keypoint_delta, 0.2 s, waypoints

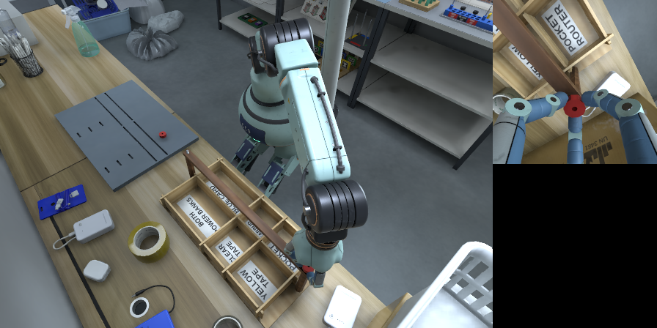R 134 637 230, 1 100 0, 91 -1 -42, 20, tips 0 -18 146, 16 8 146, -16 10 146. Base. Camera 810, 0 78 63, 100 0 0

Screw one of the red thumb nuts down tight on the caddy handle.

R499500500521501503479501497t500513493i486490492m514489492 B500500500
